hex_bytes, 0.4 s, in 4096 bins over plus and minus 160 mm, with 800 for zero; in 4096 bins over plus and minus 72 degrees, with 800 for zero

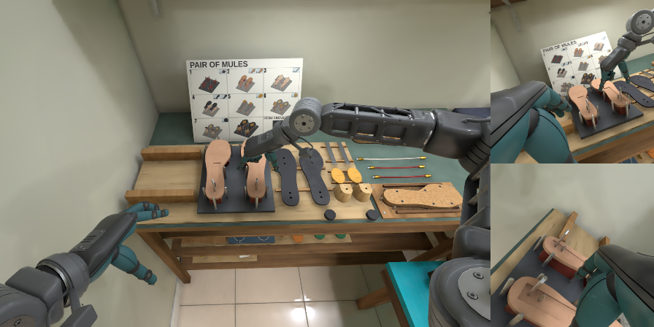R 35 525 419, -1 100 6, -100 -1 5, 70, tips 15 -12 123, 15 102 125, 6 43 74, -10 40 66. L -166 415 151, 37 91 18, 2 18 -98, 96, tips 15 12 123, 21 -106 124, 4 -106 125, -13 -107 122. Head -46 50. Camera 1522, 0 77 64, 100 0 0

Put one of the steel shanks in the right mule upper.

70D61F84A80080D7F28778008CC7D180172F7BA800800800800800800800800800800800800000800800800800800800800800800800800800800800
